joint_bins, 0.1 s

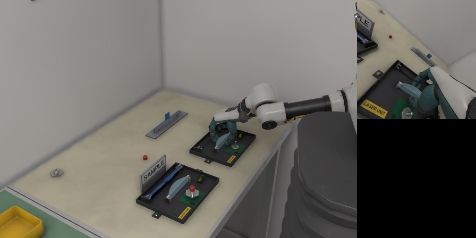R joints -25 37 104 4 -39 42, 350 -434 821, 11 -5 -99, 95 -29 12, 24, tips 15 26 124, 24 65 125, 7 66 126, -10 43 56, -22 42 51. Torso joints 433. Base. Camera 217 608 1477, 23 -85 -48, -97 -25 -1

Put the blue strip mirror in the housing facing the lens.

128 128 128 128 128 128 69 128 128 128 128 128 128 128 128 128 128 128 129 128 128 130 128 128 128 128
